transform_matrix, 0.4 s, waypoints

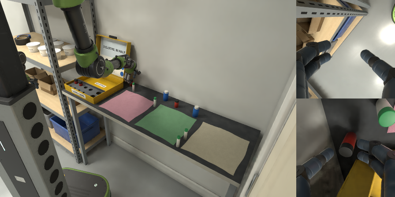R 627 -257 60, 34 10 -93, -88 39 -28, 39, tips 0 -29 146, 12 27 146, -12 27 146. L 269 251 82, 47 8 -88, -87 -15 -48, 50, tips 0 34 145, 12 -32 147, -12 -32 147. Base. Camera -578 -662 718, 82 19 -54, 24 -97 2
right matrix: -0.338 -0.877 0.343 0.627 -0.915 0.392 0.099 -0.257 -0.221 -0.280 -0.934 0.060; gripper: 0.039; thumb: 0.000 -0.029 0.146; index: 0.012 0.027 0.146; middle: -0.012 0.027 0.146
left matrix: 0.171 -0.866 0.470 0.269 -0.985 -0.149 0.083 0.251 -0.001 -0.478 -0.879 0.082; gripper: 0.050; thumb: 0.000 0.034 0.145; index: 0.012 -0.032 0.147; middle: -0.012 -0.032 0.147
base: 0.000 0.000 0.000

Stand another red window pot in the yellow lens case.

right matrix: -0.335 -0.873 0.355 0.630 -0.912 0.395 0.112 -0.256 -0.238 -0.287 -0.928 0.049; thumb: 0.000 -0.029 0.145
left matrix: 0.171 -0.865 0.471 0.269 -0.985 -0.149 0.083 0.251 -0.001 -0.478 -0.878 0.082; index: 0.012 -0.033 0.147; middle: -0.012 -0.033 0.147
